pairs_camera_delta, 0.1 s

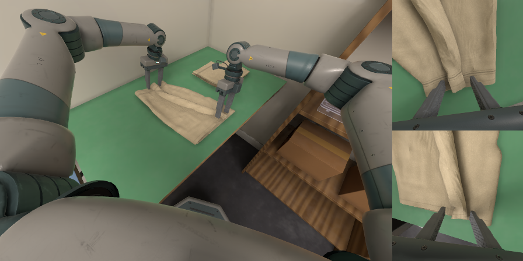R 129 -87 655, -10 74 66, 70 -42 58, 62. L -246 -266 783, -27 56 78, -71 43 -55, 63. Base. Head 14 54. Camera 521, 0 -58 -82

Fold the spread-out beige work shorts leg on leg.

R: position x=-2 y=+0 z=+3 rotation rx=+7.1 ry=+5.1 rz=-3.3 grip=+4 | L: position x=+1 y=+2 z=+2 rotation rx=+3.9 ry=+6.6 rz=-5.0 grip=+3 | base forward=+0 left=+0 turn_left=+0.0
